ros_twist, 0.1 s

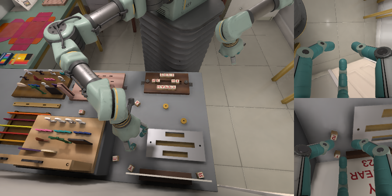R 374 -596 109, 16 1 -99, 96 23 16, 39, tips 0 -28 146, 24 13 147, -23 13 147. L 372 40 96, 14 54 -83, 21 80 56, 39, tips 0 27 147, 24 -13 147, -23 -14 147. Base. Camera 524 -612 640, -41 27 -87, 64 77 -7

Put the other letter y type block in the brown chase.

right_twist: {linear: {x: 0.117, y: -0.191, z: -0.128}, angular: {x: -0.03, y: -0.01, z: -0.03}}
right_gripper: {position: 0.039}
right_thumb: {thumb_x: 0.000, thumb_y: 0.000, thumb_z: 0.000}
right_index: {index_x: 0.000, index_y: 0.000, index_z: 0.000}
right_middle: {middle_x: 0.000, middle_y: 0.000, middle_z: 0.000}
left_twist: {linear: {x: 0.000, y: 0.000, z: 0.000}, angular: {x: 0.00, y: 0.00, z: 0.00}}
left_gripper: {position: 0.038}
left_thumb: {thumb_x: 0.000, thumb_y: 0.000, thumb_z: 0.000}
left_index: {index_x: 0.000, index_y: 0.000, index_z: 0.000}
left_middle: {middle_x: 0.000, middle_y: 0.000, middle_z: 0.000}
cmd_vel: {linear: {x: 0.000, y: 0.000}, angular: {z: 0.00}}
